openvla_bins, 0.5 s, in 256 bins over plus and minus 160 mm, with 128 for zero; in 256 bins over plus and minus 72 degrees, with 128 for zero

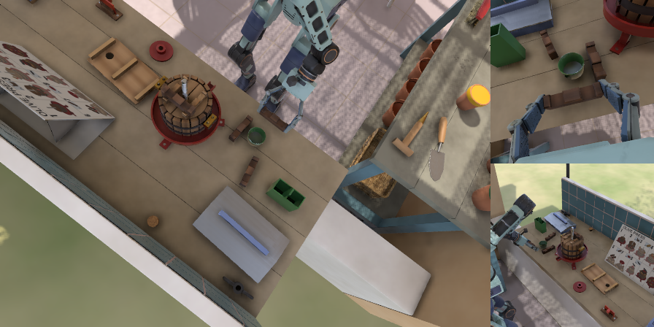R 103 -160 1066, -51 67 54, -79 -62 3, 109. Base. Camera 1019, 16 -25 -96

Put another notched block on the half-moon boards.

62 86 52 128 128 127 181 128 128 128
